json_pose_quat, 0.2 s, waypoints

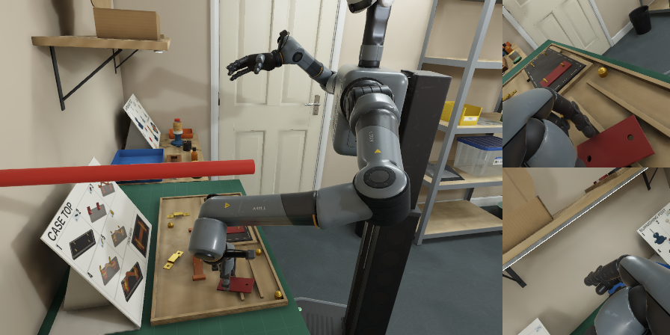R 461 -118 1329, 35 85 -40, 91 -40 -5, 96, tips 17 -13 122, 29 106 123, 6 107 125, -18 107 121. L 372 409 856, -9 -1 -100, -15 99 0, 23, tips 17 -19 123, 26 -73 125, 6 -44 75, -13 -40 67. Base. Camera 218 1036 1440, 15 -91 -38, -98 -19 5
{"right": {"position": [0.461, -0.118, 1.329], "rotation": [0.317, -0.708, -0.445, -0.448], "gripper": 0.096, "thumb": [0.017, -0.013, 0.122], "index": [0.029, 0.106, 0.123], "middle": [0.006, 0.107, 0.125], "ring": [-0.018, 0.107, 0.121]}, "left": {"position": [0.372, 0.409, 0.856], "rotation": [0.044, 0.073, -0.996, 0.004], "gripper": 0.023, "thumb": [0.017, -0.019, 0.123], "index": [0.026, -0.073, 0.125], "middle": [0.006, -0.044, 0.075], "ring": [-0.013, -0.040, 0.067]}, "base": [0.000, 0.000, 0.000]}

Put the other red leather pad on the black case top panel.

{"left": {"position": [0.372, 0.409, 0.853], "rotation": [0.043, 0.073, -0.996, 0.004], "middle": [0.006, -0.044, 0.074]}}
